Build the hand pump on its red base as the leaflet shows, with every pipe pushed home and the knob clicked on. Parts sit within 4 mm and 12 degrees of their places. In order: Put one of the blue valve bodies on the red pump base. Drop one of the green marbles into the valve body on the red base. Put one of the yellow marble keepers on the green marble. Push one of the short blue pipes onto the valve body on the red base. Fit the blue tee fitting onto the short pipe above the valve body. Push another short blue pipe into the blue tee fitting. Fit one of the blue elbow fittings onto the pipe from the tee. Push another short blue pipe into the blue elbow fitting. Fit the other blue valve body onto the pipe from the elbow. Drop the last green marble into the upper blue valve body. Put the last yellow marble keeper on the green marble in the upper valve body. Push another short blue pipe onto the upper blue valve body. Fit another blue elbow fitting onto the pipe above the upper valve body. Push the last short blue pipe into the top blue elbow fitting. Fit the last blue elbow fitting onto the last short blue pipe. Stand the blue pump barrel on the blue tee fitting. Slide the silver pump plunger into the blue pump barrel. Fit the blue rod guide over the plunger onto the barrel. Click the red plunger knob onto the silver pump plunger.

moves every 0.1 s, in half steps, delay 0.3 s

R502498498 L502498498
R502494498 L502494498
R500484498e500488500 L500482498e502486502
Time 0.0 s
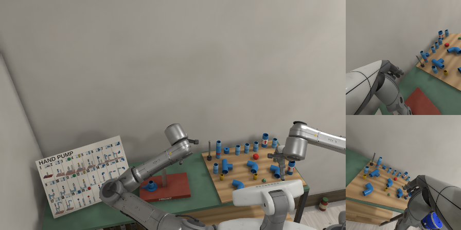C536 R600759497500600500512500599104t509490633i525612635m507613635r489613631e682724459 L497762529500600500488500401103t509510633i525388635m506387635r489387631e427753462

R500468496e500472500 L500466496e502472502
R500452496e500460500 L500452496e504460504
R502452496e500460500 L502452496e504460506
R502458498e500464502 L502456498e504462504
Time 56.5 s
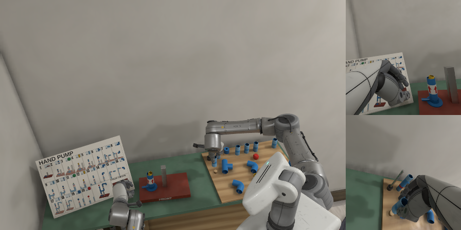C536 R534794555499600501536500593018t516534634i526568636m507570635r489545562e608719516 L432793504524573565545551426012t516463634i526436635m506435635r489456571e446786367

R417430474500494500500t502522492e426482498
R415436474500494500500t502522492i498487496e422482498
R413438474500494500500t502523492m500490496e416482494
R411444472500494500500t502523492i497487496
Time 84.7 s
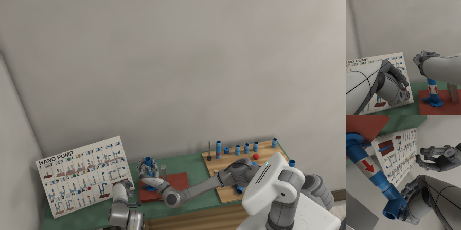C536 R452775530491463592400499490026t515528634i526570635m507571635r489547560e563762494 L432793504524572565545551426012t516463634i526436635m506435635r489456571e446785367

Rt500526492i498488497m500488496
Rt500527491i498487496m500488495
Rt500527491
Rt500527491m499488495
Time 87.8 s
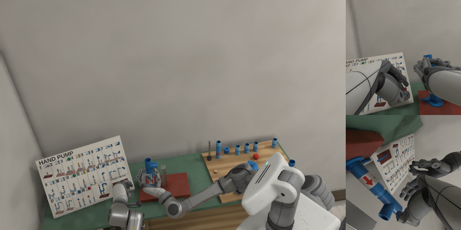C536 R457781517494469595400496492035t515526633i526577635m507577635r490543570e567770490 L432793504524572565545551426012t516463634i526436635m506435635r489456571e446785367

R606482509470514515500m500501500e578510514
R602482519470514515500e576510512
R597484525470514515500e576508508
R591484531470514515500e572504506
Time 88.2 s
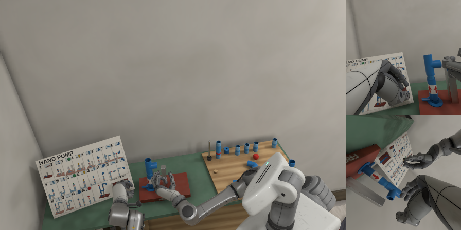C536 R478780513502489599401488501038t514524634i525578635m507578635r489543571e583774493 L432793504524572565545551426012t516463634i526436635m506435635r489456571e446785367

R587486534468514515500e570498506
R583488538468514515500e568496506
R579488542470514515500e566492504
R577490544470514515500e564488504
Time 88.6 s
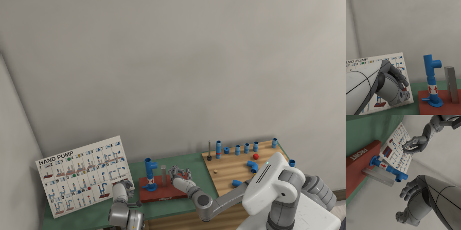C536 R496778518510510599403480512038t514524634i525578635m507578635r489544571e596775494 L432793504524572565545551426012t516463634i526436635m506435635r489456571e446785368

R575490546468514515500e564484504
R571492546468512515500e564482504
R569494548470512515500e562478502
R569496552470512513500
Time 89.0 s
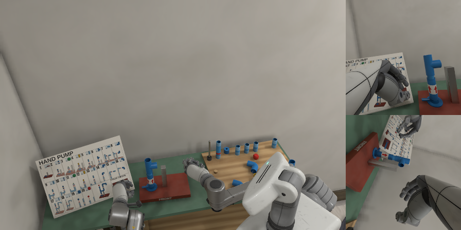C536 R513777527517534592407474526038t514524634i525578635m507578635r489544571e611773496 L432793504524572565545551426012t516463634i526436635m506435635r489456571e446785368

R567496554468512513500
R566498556468512515500
R564500558468512515500
R564502560468512515500e554462501
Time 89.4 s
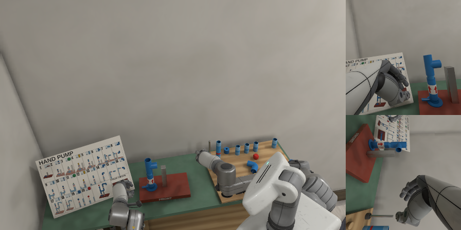C536 R529777539520560578413473542038t514524634i526578635m507578635r489544571e629767496 L432793504524572565545551426012t516463634i526436635m506435635r489456571e446785368

R564506562468512513500e552458501
R564508564468512515500e546460499
R564508568470512515500
R564512570470512515500
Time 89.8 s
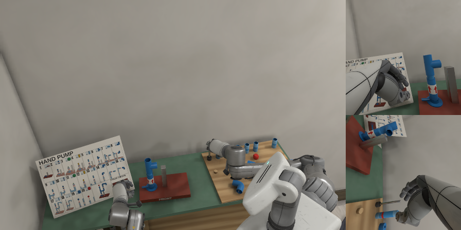C536 R543779551518579559420477556038t514524634i526578635m507578635r489544571e641759496 L432793504524572565545551426012t516463634i526436635m506435635r489456571e446785368

R566516574468512515500
R566522578468512515500
R564528580470512513500
R562536582472510513500
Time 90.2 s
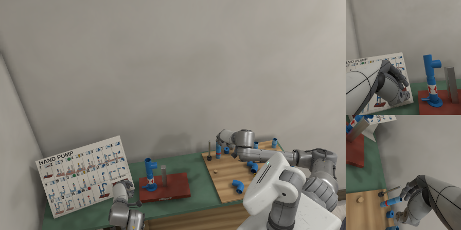C536 R554782563514591540427482566038t514524634i526578635m507578635r489544571e648753495 L432793504524572565545551426012t516463634i526436635m506435635r489456571e446785368

R556544580474510513500
R546554567476510511500
R535562553482508508500
R521554531488504506500
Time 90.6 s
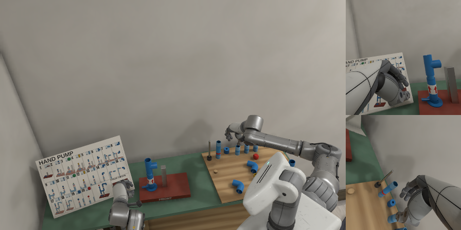C536 R567789580507598516434492575038t514524634i526578635m507578635r489544571e649747497 L432793504524573565545551426012t516463634i526436635m506435635r489456571e446785368

R508540510494502502500
R502522498
R500510496
hold
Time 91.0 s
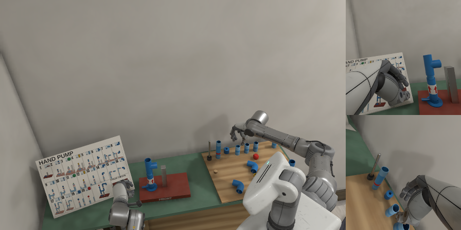C536 R575802591500600500439500579038t514524634i526578635m507578635r489544571e642749500 L432793505524573564545551426012t516463634i526436635m506435635r489456571e446785368

R498500498500500500500
hold
hold
hold
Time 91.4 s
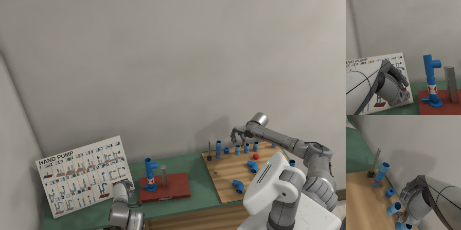C536 R575804591501600500439500579038t514524634i526578635m507578635r489544571e642750500 L432793504524573565545551426012t516463634i526436635m506435635r489456571e446785367

hold
R498496496
hold
R498496496
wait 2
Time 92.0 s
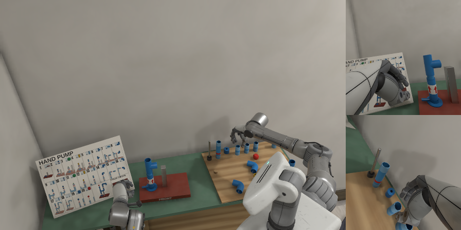C536 R575805591500600500439501579038t514524634i526578635m507578635r489544571e642750500 L432793504524573565545551426012t516463634i526436635m506435635r489456571e446785368

hold
Re500484506
R498496498e506460512
Re508442516
Re504442516
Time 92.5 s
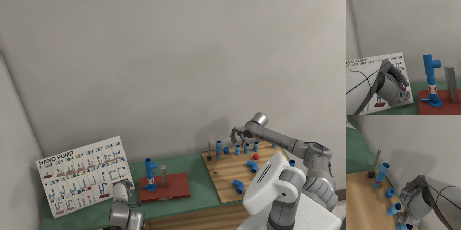C536 R575805591500600500439501579038t514524634i526578635m507578635r489544571e642749500 L432793504524573565545551426012t516463634i526436635m506435635r489456571e446785368

R500496496e500444516
Re496446516
Re492446516
Re490450514
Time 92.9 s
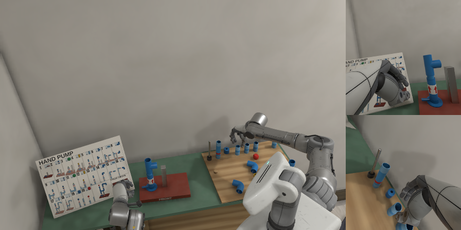C536 R574804591501600500439501579038t514524634i526578635m507578635r489544571e644740503 L432793504524573565545551426012t516463634i526436635m506435635r489456571e446785368

Re488452512
Re484452512
Re480456513
Re482464510
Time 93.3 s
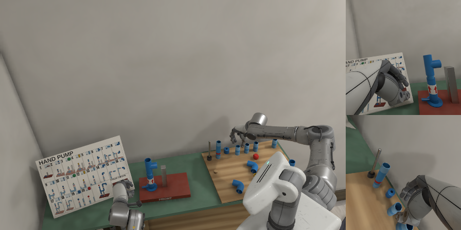C536 R574805591501600500439501579038t514524634i526578635m507578635r489544571e643725506 L432793504524573565545551426012t516463634i526436635m506435635r489456571e446785367

hold
R500496498
hold
R500498496
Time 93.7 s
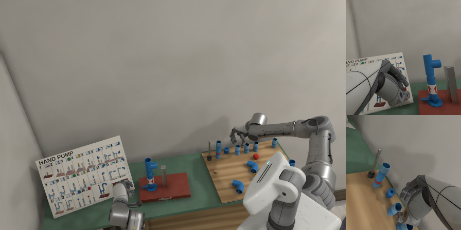C536 R575804591500600500439500579038t514524634i526578635m507578635r489544571e641718508 L432793504524573565545551426012t516463634i526436635m506435635r489456571e446786368

hold
R500504496
R498516494502500502500
R498528494
R498532496
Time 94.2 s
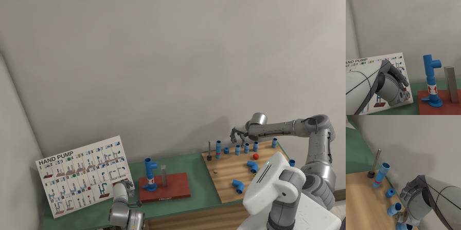C536 R575804591500600500439501579038t514524634i526578635m507578635r489544571e641718508 L432793504524573565545551426012t516463634i526436635m506435635r489456571e446785368

R500526496
R498514496
hold
R500498496500500500500
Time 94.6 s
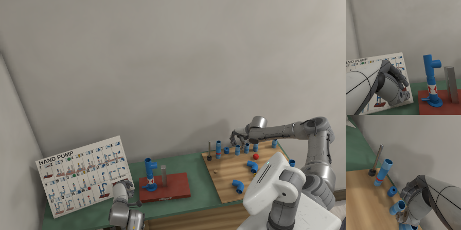C536 R574810591500600500439500579038t514524634i526578635m507578635r489544571e640721508 L432793504524573564545551426012t516463634i526436635m506435635r489456571e446785368

hold
hold
R500498498t500502500i500499500m500499500
Rt501505500i500496500m500495500
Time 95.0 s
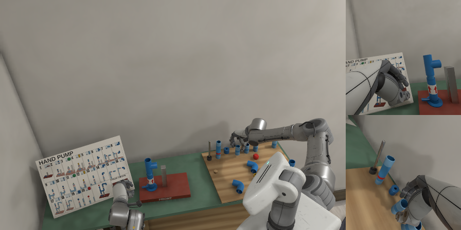C536 R574812591499600500439500579038t514524634i526578635m507578635r489544571e639723508 L432793504524573565545551426012t516463634i526436635m506435635r489456571e446785367

hold
Rt501504500i500496500m500495500
Rt501504500i500496500m500495500
Ri500496500m500495500
Rt501504500i500496500m500495500
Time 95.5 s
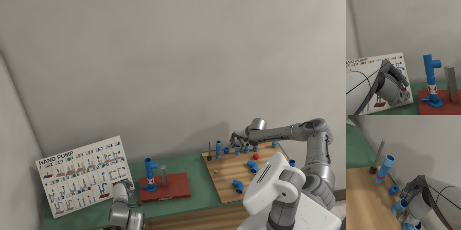C536 R574812591499600500439500579031t515528634i526575635m507574635r489544571e639723508 L432793504524573565545551426012t516463634i526436635m506435635r489456571e446785368

Rt501504500i500496500m500495500
Rt500499500i500496500m500500499
Ri500495500m500500499
Rt501509498i500497499m500495498
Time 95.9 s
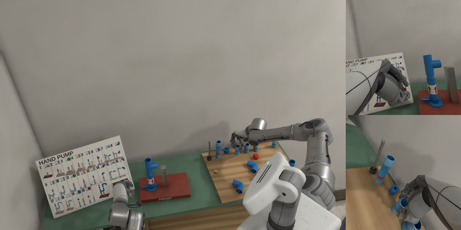C536 R574812591500600500439500579022t515531634i526570635m507569636r489544571e639723508 L432793504524573565545551426012t516463634i526436635m506435635r489456571e446785368

Rt502519495i499495498m499491497r500500497
R500496496t502517496i499497498m499493498
R500486496t501516495i499495498m499493497r500500497
R500474496t501516495i499493498m500492497r500500497e496482504
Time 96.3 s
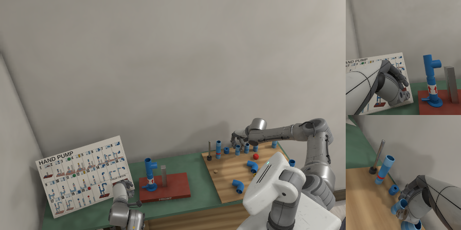C536 R574812591500600500439500579022t515530634i526567636m507568635r489544571e639723508 L432793504524573565545551426012t516463634i526436635m506435635r489456571e446785368

R498466496t501515496m500491497r500500497
R498462496500500502500t501515496r500500497
R496454492498502506500t501515496r500501497
R490444488496504512500t501515495r500501497
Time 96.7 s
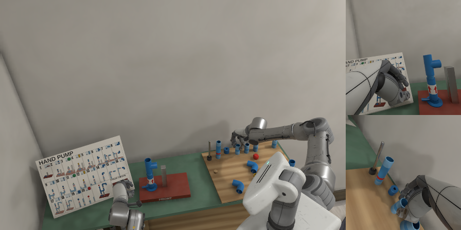C536 R575809591500600500439500579019t516533634i526569635m506568635r489544567e640719508 L432793505524573565545551426012t516463634i526436635m506435635r489456571e446785368

R471436469492504518500t501515495r500501497
R455436453489506526500t501517495m500491496r500501497
R444444442489508532500t501516495
R438458438487508534500t501519494i498492497m500490495r500501499
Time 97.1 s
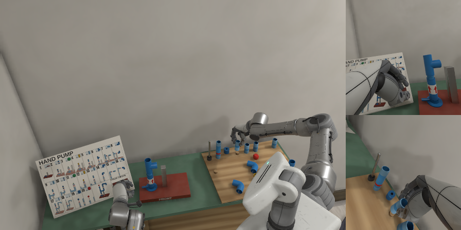C536 R573799589493600498440498580019t516533634i526568635m507567635r489545563e644714506 L432793505524573565545551426012t516463634i526436635m506435635r489456571e445785367

R436472438487508534500t501521493i498491497m499489495r500501499
R438480440487508536500t502522493i498490497m499488495
R440486442485510536500t502522493
R440488444485510536500t501522493
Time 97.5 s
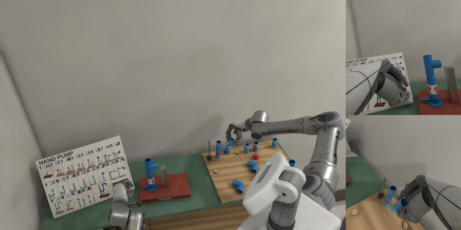C536 R560789578472595491446492584019t516533634i526568635m507567635r489546561e649713503 L432793504524572565545551426012t516463634i526436635m506435635r489456571e445785368

R439492446487508536500t501522493
R439494446487508536500t501522493
R439496448487508536500t501522493
R439498450487508536500t501521493
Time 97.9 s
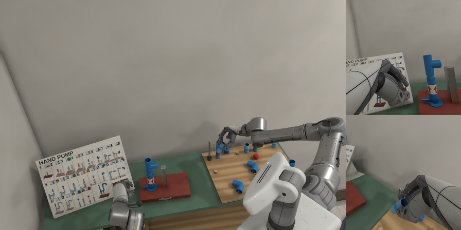C536 R546786566449584485454488588018t516533634i525568635m506567635r489546560e653723501 L432793504524573565545551426012t516463634i526436635m506435635r489456571e445785368

R439500452487510536500t501521493
R437500454487510536500t501521493
R435500456487510538500t501521493
R431500456489510538500t501521493
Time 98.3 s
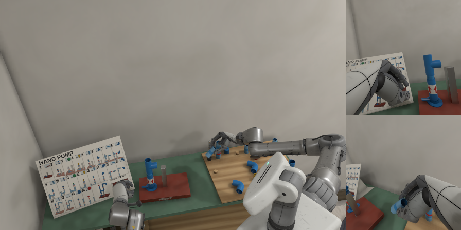C536 R533784556429568481463487592018t516533634i525568635m506567635r489546560e653745496 L432793504524573564545551426012t516463634i526436635m506435635r489456571e445785368

R427502458489510536500t501521493
R423504458487510536500t501521493
R419504460487510536500t501521493
R415504462487510536500t500521493
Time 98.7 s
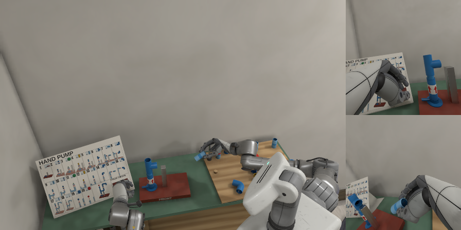C536 R520783548415548481471487595018t516533634i525568635m506567635r489546560e647766488 L432793504524573564545551426012t516463634i526436635m506435635r489456571e445785368

R405502463487510534500t500521493
R401504465489510532500t500521493
R407502473491508528500t500521493
R421500480493506522500t500521493
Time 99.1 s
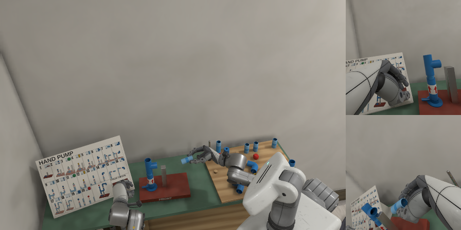C536 R501783539403520484482491598018t516533634i525568635m506567635r489546560e621795470 L432793504524573565545551426012t516463634i526436635m506435635r489456571e446785368

R442500486496504514500t500521493
R464500491t500519494i499492497m500489495
R482498496498502502500t499516495i499493498m500490496
R494498498t499514496i499494498m500491496
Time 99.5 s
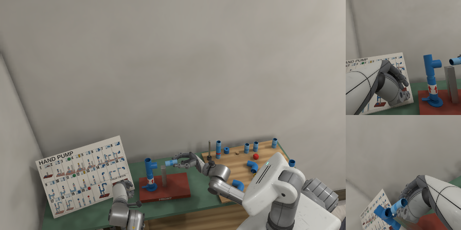C536 R484783535401503487487494599018t516533634i525568635m506567635r489546560e602802460 L432793504524572565545551426012t516463634i526436635m506435635r489456571e446785368

Rt499515496
R500498500t499515496
Rt499515496
Rt499516496
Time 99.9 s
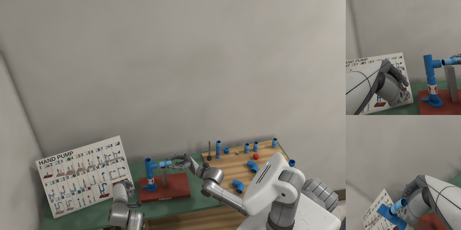C536 R479783534401500489489495599019t516533634i526568635m507567635r489546560e595803457 L432793504524572565545551426012t516463634i526436635m506435635r489456571e446785368

Rt499516496
Rt499516496
Rt499516495
R502498498t499516495
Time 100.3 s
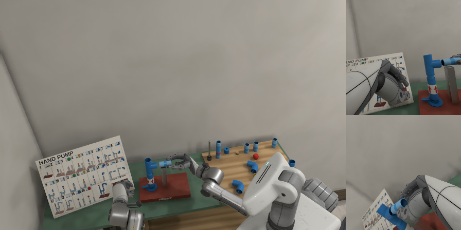C536 R479783534401500489489496599019t515532634i525568635m507567635r489546560e595803457 L432793504524572565545551426012t516463634i526436635m506435635r489456571e446785368

R504498498t499516495
Rt499516495
R504500500t498516495
Rt498516495
Rt498516496
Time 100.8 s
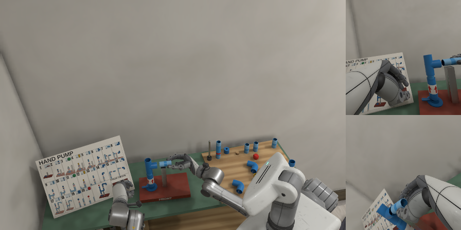C536 R479783534401500489489496599019t516532634i525568635m507567635r489546560e595803457 L432793504524572565545551426012t516463634i526436635m506435635r489456571e446785368

Rt498516496
R500496498502500500500t498516495
R500496498504500502500t498516495
R500498498506500502500t498516495
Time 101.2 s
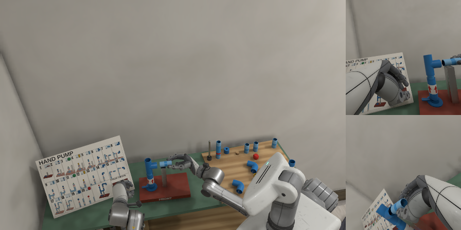C536 R479783534401500489489496599019t515532634i525568635m507567635r489546560e596803457 L432793504524572565545551426012t516463634i526436635m506435635r489456571e446785368

R500500498506500500500t498516495
R500498496506500500500t498516495
R500496496508500500500t498516495
R500498498508500500500t498516495
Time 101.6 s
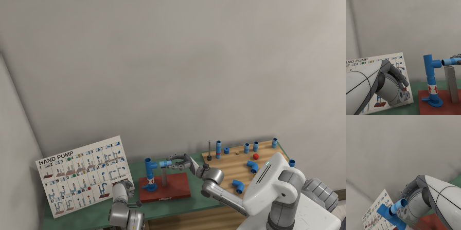C536 R479783534401500489489492599019t516532634i525568635m507567635r489546560e595803457 L432793504524572565545551426012t516463634i526436635m506435635r489456571e446785368

R498498498506500500500t498516495
R498498498506500500500t498516495
R500498498506500502500t498516495
R500500498506500502500t498516495
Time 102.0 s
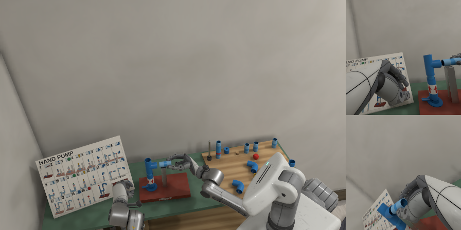C536 R478783534401501489489487599019t516532634i525568635m507567635r489546560e595803457 L432793504524572565545551426012t516463634i526436635m506435635r489456571e446785368

R500498498506500500500t498516496
R500498498506500500500t498516496
R500498498506500500500t498516495
R500498498506500500500t498516495i499495499
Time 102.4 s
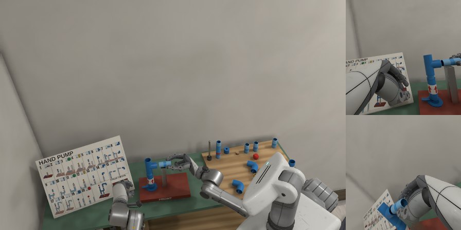C536 R478783534401500489489483598019t516532634i525568635m507567635r489546560e595803457 L432793504524572565545551426012t516463634i526436635m506435635r489456571e446785368

R498498498508500500500t498516495
R500498498508500500500t497516495
R500498498506500502500t497516495i499494498
R498498498504500502500t497516495
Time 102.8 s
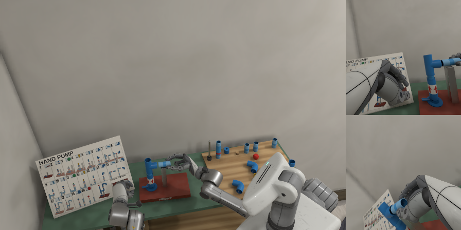C536 R478783534401501489489479597019t516532634i525568635m507567635r489546560e594803457 L432793504524572565545551426012t516463634i526436635m506435635r489456571e446785368

R492498498t497516495
R488498498t497517494
R486498498t497517494
R490496498t497517494
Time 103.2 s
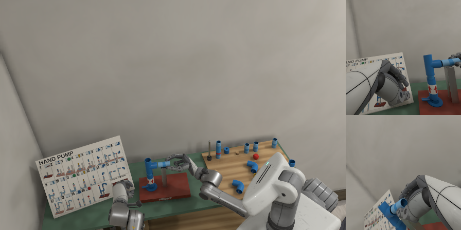C536 R476783533401500489489475596019t516532634i525568635m507567635r489546560e593803457 L432793504524572565545551426012t516463634i526436635m506435635r489456571e446785368

R494498498t497516495m500490496
Rt497516495
Rt497516495
R502498498t497517495
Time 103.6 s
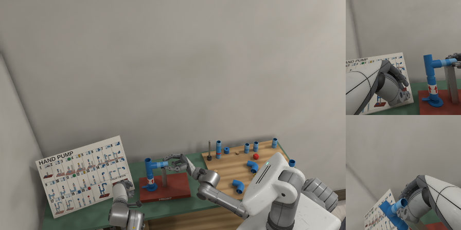C536 R474783533401500489489475596019t516532634i525568635m507567635r489546560e591803457 L432793504524572565545551426012t516463634i526436635m506435635r489456571e446785368

Rt497517495i499494498
Rt497518495i499493498
R498498498t497518494
R492496498t497519494
R486496498502500498500t497519494m499489495
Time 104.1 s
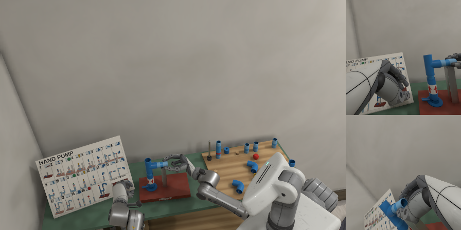C536 R474783533401500489489475596019t516532634i525568635m507567635r489546560e591803457 L432793504524572565545551426012t516463634i526436635m506435635r489456571e446785368

R484498496t497520494
R484498496t497520493i499492498
R486498498t498521493m500488495
R484498498t498522493
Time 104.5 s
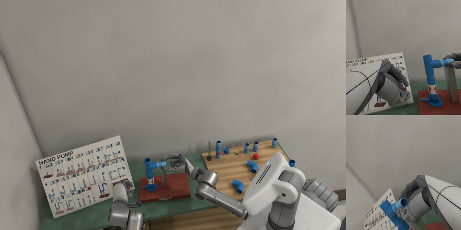C536 R472783533401501489489474596019t516532634i525568635m507567635r489546560e589803457 L432793504524572565545551426012t516463634i526436635m506435635r489456571e446785368

R484498496t497522493
R486498496t497522493
R490498496t498522493
Rt498522493
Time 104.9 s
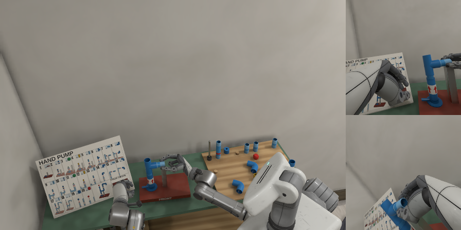C536 R470783533401501489489474596018t516532634i526568635m508567634r489546560e586802457 L432793504524573565545551426012t516463634i526436635m506435635r489456571e446785368

Rt498522493
Rt498522493
Rt498522493
Rt498522493
R496500496500502502500t498522493
R500500496t498522493
R504500496502502504500t498512497i499495499m499493498
R502498498502502502500t500501500i500499500m500499500
